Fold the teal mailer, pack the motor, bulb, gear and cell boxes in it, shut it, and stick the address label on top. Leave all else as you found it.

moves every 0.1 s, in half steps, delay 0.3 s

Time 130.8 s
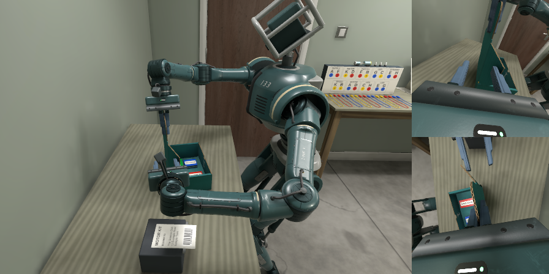C529 R470602438508594467402501478002e499572519 L474616416478517596598499522050e561606362

L481500557
L480500552500500500483
L486500536500500500500
L494500519500500500473
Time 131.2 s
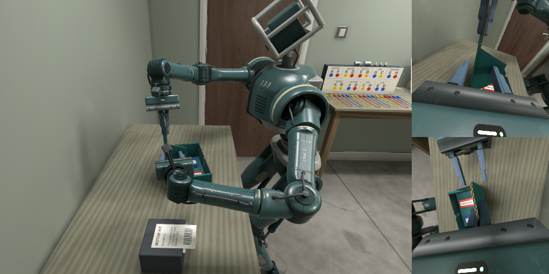C529 R470602438508594467402501478002e499572519 L476616428479517596598499521050e562609363

hold
L498502504500498500474
L497502502
L502500506
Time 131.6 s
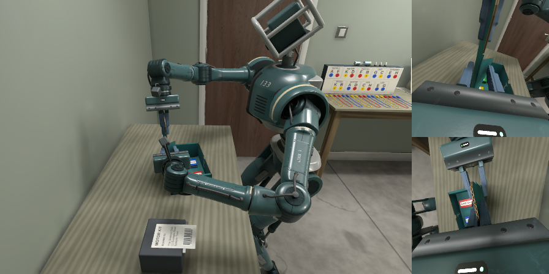C529 R470602438508594467402501478002e499572519 L473616435479517596598499521026e558611366

hold
R499500498
hold
hold
